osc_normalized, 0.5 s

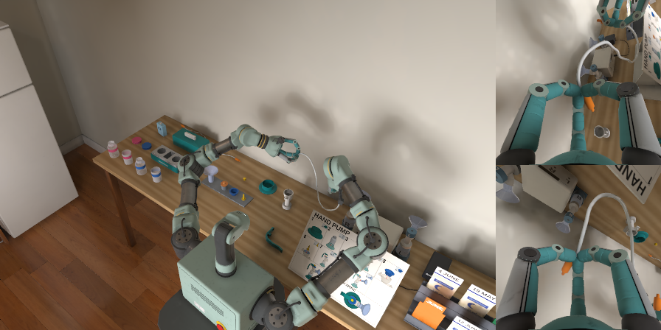R 612 -86 391, 53 5 -85, -9 100 1, 0, tips 0 -13 131, 5 3 135, -5 2 135. L 621 136 432, 54 -76 -36, -83 -56 -7, 0, tips 0 13 132, 6 -2 134, -4 -3 134. Base. Camera -461 -493 1468, 57 48 -67, 65 -76 1

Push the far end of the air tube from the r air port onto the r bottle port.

[-0.001, 0.001, 0.000, 0.000, 0.000, 0.000, 0.92, 0.000, 0.000, 0.000, 0.000, 0.000, 0.000, 0.000, 0.000, 0.000, -0.001, 0.001, 0.000, 0.000, 0.000, 0.000, 0.92, 0.000, 0.000, 0.000, 0.000, 0.000, 0.000, 0.000, 0.000, 0.000, 0.042, -0.129, 0.007]
